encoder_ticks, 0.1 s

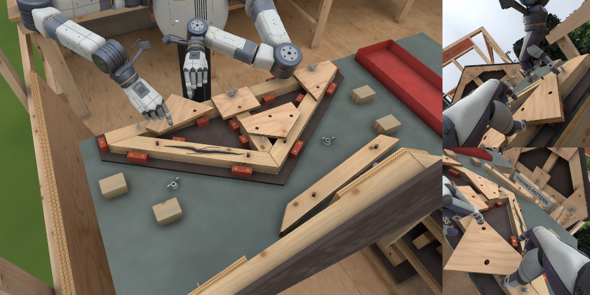R joints 106 47 -104 100 105 -48 10, 563 -119 89, -12 12 -99, 73 69 0, 59, tips 15 -4 124, 15 97 126, 6 43 74, -10 41 65, -22 39 59. L joints 71 18 -84 133 1 -110 83, 476 -17 87, 57 -5 -82, -82 7 -57, 32, tips 15 -14 125, 15 -79 125, 6 -44 74, -10 -40 66, -21 -39 60. Torso joints 601. Camera 1254 7 817, -60 6 -80, 9 100 1
3258,2588,864,3190,3238,1496,2157,59,15,-4,124,15,97,126,6,43,74,-10,41,65,-22,39,59,2853,2257,1088,3560,2060,799,2997,32,15,-14,125,15,-79,125,6,-44,74,-10,-40,66,-21,-39,60,601

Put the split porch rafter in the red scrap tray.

3266,2587,869,3187,3247,1485,2156,60,15,-4,124,15,97,126,6,43,74,-10,41,65,-21,39,59,2865,2251,1113,3564,2083,787,2983,32,15,-14,125,15,-79,125,7,-44,74,-10,-41,66,-21,-39,60,601
